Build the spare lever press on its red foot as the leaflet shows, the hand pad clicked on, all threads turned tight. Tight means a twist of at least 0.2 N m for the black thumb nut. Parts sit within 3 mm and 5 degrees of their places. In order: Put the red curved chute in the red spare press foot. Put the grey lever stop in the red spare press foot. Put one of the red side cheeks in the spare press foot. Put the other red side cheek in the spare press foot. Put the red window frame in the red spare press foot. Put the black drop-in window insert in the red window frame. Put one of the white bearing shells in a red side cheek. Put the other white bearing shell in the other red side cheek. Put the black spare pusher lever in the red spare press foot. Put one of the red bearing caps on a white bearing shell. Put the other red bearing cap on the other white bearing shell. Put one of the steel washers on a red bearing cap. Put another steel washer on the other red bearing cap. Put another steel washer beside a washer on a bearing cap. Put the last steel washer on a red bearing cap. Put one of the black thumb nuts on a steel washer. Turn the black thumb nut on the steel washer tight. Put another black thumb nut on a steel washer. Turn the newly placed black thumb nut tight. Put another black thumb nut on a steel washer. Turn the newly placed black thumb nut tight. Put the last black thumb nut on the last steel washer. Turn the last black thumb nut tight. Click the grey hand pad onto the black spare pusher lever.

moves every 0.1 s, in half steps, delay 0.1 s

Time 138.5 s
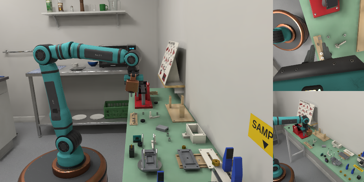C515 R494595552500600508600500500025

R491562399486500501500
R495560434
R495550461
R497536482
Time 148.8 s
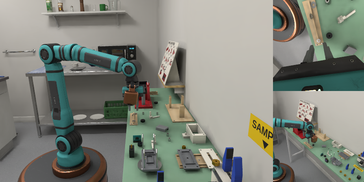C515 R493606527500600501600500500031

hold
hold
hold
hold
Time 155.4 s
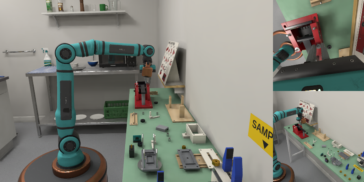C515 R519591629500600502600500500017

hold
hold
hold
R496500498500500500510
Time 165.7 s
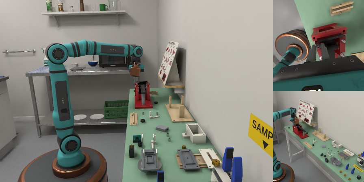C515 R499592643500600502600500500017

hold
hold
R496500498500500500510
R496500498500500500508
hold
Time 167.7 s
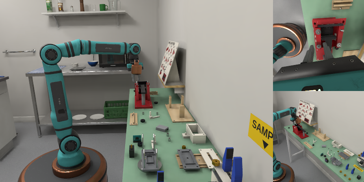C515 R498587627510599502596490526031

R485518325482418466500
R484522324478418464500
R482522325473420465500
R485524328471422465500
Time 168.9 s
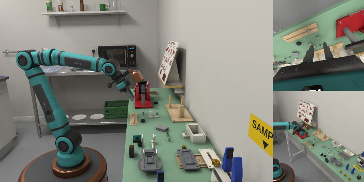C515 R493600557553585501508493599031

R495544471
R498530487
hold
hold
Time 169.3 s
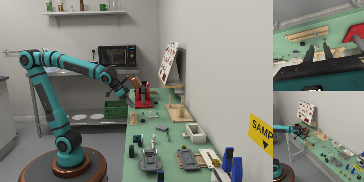C515 R492608551557582501499500600031

hold
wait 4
R497500502
hold
hold
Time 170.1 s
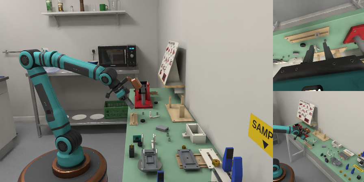C515 R492609551557582501499500600031

R498498501
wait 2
R497510500
R497524500
R497544502500500503500
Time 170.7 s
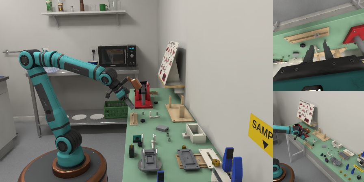C515 R492609551557582501499500600031

R497558502
R498558501
R497548500
R497528500
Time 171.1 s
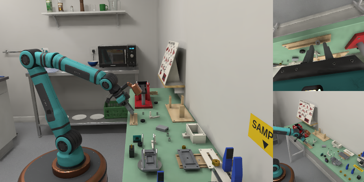C515 R492618551556583500499500600031

hold
hold
hold
R500498500500500500469
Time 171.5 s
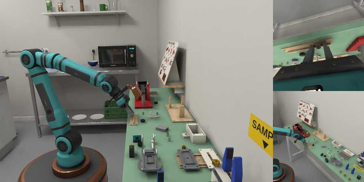C515 R492621551556583500499500600031

hold
hold
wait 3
R498496501
R498492501
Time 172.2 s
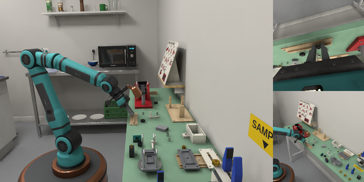C515 R492620551556583501499500600017

R498480501
R500464503501502502500
R500440510504504502500
R504418522508508504500
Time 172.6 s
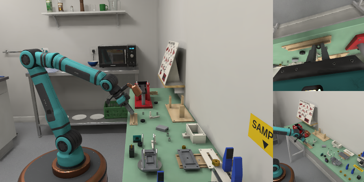C515 R492617551555583500500500600017

R511398544516516508500
R521390570525526513500
R529398601533540520500
R536410626542550526500
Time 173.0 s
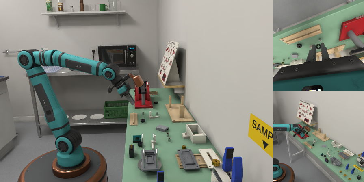C515 R494602558552586503510491599017

R542428647546558530500
R546442659548564534500
R547452668546568538500
R547456670546570540500
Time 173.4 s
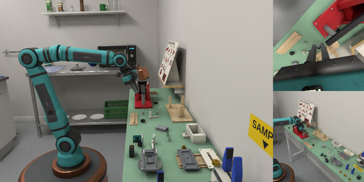C515 R502590584537592510547472583017

R548458672543572543500
R547460673541574544500
R547462673537574545500
R545464672534574547500
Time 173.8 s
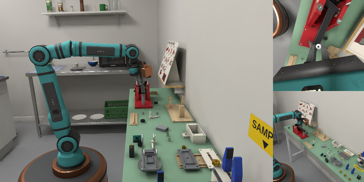C515 R509584610521596519581472551017

R546472666529572548500
R543484656525568546500
R535504632520556540500
R526522603515544533500
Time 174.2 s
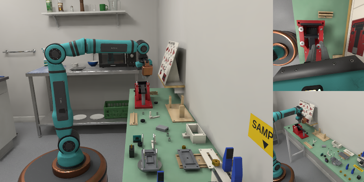C515 R516581632508596526598487517017

R517534568511530522500
R510536540508518514500
R505528519
R500518507
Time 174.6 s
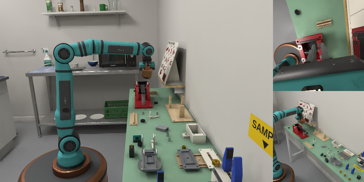C515 R519586643500595531600499500017

hold
hold
hold
hold
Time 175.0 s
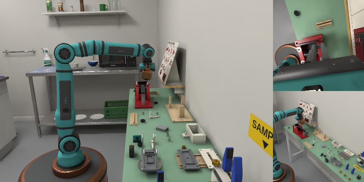C515 R519588644500595531600500500017

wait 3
R498496497
hold
hold
R499498498
R499502498503500500500
R497506500504500499500
R497510500
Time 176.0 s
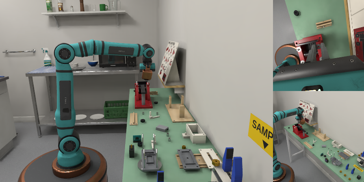C515 R519588644500595532600500500017

R497514500
R497514500
R499516498
R499514498
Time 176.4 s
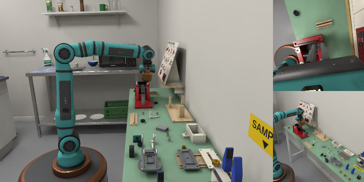C515 R519591644500594533600500500017

hold
hold
hold
R497500500500500500510
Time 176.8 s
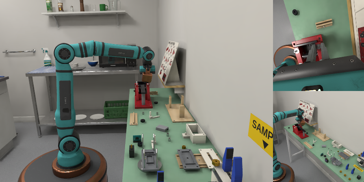C515 R519592644501594533600499500017

R497500500500500500508
hold
hold
hold
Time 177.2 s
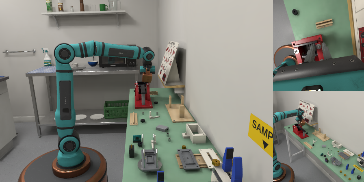C515 R519593644500594533600500500025

hold
R498494497500500500513
R498490497
R497482500500498500500
R494474505500492497500
R489466516497478492500
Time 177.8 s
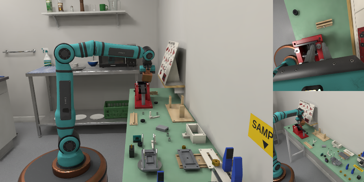C515 R519591644500594533600500500033

R484464525495462486500
R478470540491444482500
R472482549490428477500
R468498560489416476500
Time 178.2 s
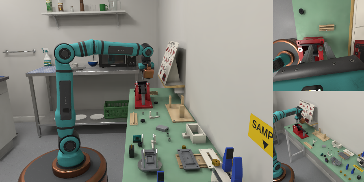C515 R517587648500595530597493521038

R466506564489410476500
R464514565487406477500
R464516565487404477500
R463518566486402478500
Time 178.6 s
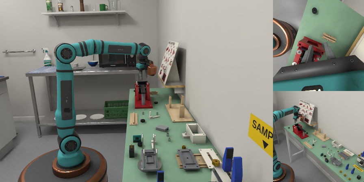C515 R511588660500597522570484570038

R463518566487402480500
R463518566487402483500
R463518566488402484500
R463518566488402487500
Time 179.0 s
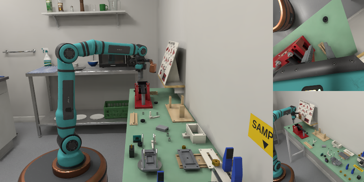C515 R506591669500599516529485595038

R463518566489402488500
R463520566487402490500
R463522566487402493500
R464528562488404494500
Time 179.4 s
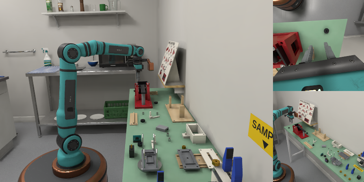C515 R500595681500600507468493595038

R468538560489410496500
R472550549490424497500
R476558538492442499500
R484558525494462499500
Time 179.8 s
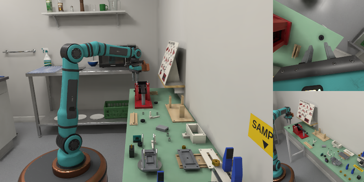C515 R496601689500600502433499575038

R489550516497476500500
R493534508
R496520501
hold
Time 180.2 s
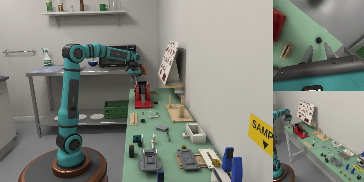C515 R495609691500600500424500565038

hold
hold
hold
R497508500
R496522498
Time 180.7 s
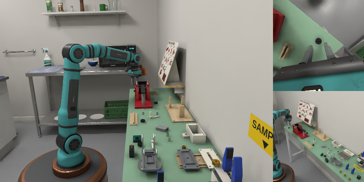C515 R495610691500600500424500564038

R498544497
R498558497
R498558497
R499546498
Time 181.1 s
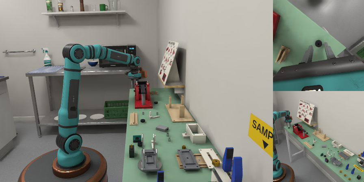C515 R495617691500600500424500564038

hold
R499512498
hold
hold
